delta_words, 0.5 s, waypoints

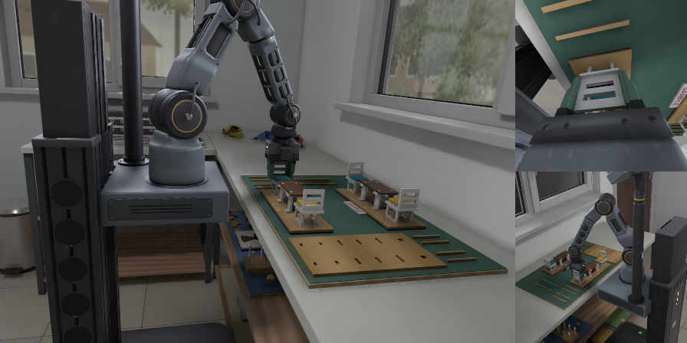R 88 293 1081, 0 100 1, 98 0 22, 51. Base. Camera 372, 2 26 97, 100 -6 0

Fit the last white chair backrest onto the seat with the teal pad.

R right 0 tipaway 0 open 10 B500500500
